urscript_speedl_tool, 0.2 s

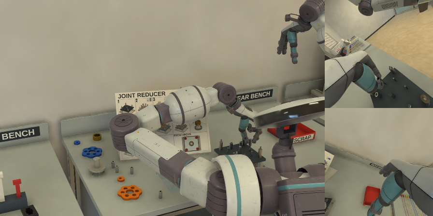R 550 500 1776, 0 100 0, -14 0 99, 119, tips 21 -13 152, 30 130 154, 6 130 155. L 399 841 1640, 7 100 1, -99 8 -15, 1, tips 22 -41 153, 24 -72 155, 9 -55 85. Base. Camera 959, 1 39 92, 100 -2 0

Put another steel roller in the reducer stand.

speedl(in_tool([0.000, 0.000, 0.000, 0.00, 0.00, 0.00]), a=5) # right
rq_move(0) # right
set_thumb([0.000, 0.000, 0.000]) # right
set_index([0.000, 0.000, 0.000]) # right
set_middle([0.000, 0.000, 0.000]) # right
speedl(in_tool([0.002, 0.004, 0.012, 0.00, 0.00, 0.00]), a=5) # left
rq_move(255) # left
set_thumb([0.000, 0.000, 0.000]) # left
set_index([0.000, 0.000, 0.000]) # left
set_middle([0.000, 0.000, 0.000]) # left
set_base([0.000, 0.000, 0.00])
